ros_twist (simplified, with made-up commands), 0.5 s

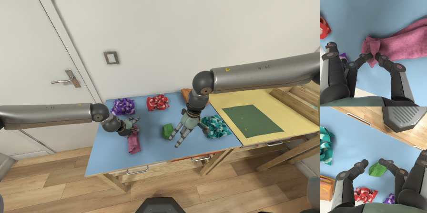R 451 -154 925, 0 0 -100, -59 81 0, 24, tips 0 -22 145, 23 102 129, 0 20 147, -23 102 129. L 540 173 822, 44 -15 -89, -84 27 -46, 0, tips 0 11 144, 23 -89 140, 0 -7 147, -23 -77 145. Base. Camera 138 -2 1414, 73 -2 -69, -3 -100 0

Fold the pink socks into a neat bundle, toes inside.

right_twist: {linear: {x: 0.000, y: 0.000, z: 0.000}, angular: {x: 0.00, y: 0.00, z: 0.00}}
right_gripper: {position: 0.024}
right_thumb: {thumb_x: 0.000, thumb_y: 0.000, thumb_z: 0.000}
right_index: {index_x: 0.000, index_y: 0.000, index_z: 0.000}
right_middle: {middle_x: 0.000, middle_y: 0.000, middle_z: 0.000}
right_ring: {ring_x: 0.000, ring_y: 0.000, ring_z: 0.000}
left_twist: {linear: {x: -0.002, y: 0.000, z: -0.006}, angular: {x: -0.01, y: -0.02, z: 0.01}}
left_gripper: {position: 0.000}
left_thumb: {thumb_x: 0.000, thumb_y: 0.000, thumb_z: 0.000}
left_index: {index_x: 0.000, index_y: 0.000, index_z: 0.000}
left_middle: {middle_x: 0.000, middle_y: 0.000, middle_z: 0.000}
left_ring: {ring_x: 0.000, ring_y: 0.000, ring_z: 0.000}
cmd_vel: {linear: {x: 0.000, y: 0.000}, angular: {z: 0.000}}
